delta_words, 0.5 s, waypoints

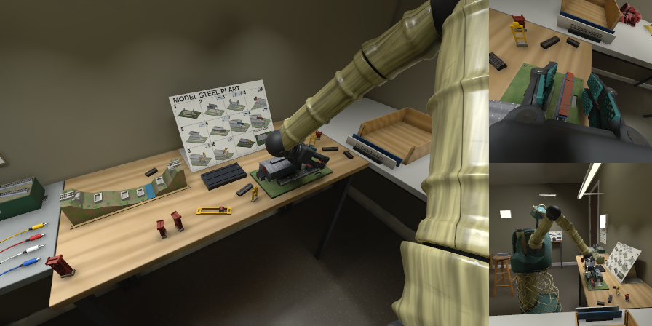R 278 503 684, 74 54 41, 48 0 -87, 55. Base. Head -22 38. Camera 573, 0 61 79, 100 0 0

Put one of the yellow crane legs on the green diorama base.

R right 10 up 30 away 30 tipnear 1 ccw 4 tipleft 2 B500500500
